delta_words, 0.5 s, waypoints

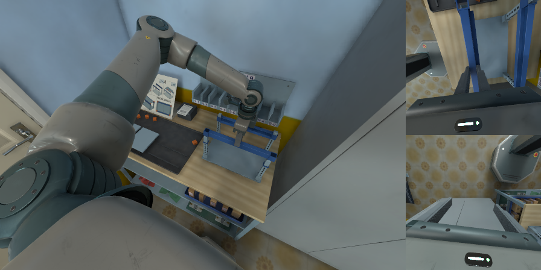R 579 535 -105, 0 100 0, -82 0 57, 128. L 163 546 437, 0 100 0, 45 0 89, 19. Base. Head 34 49. Camera 1576, 0 75 66, 100 0 0

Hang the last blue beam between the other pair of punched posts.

R away 1 tipaway 0 L left 12 away 6 tipaway 0 close 19 B500497496 E499500
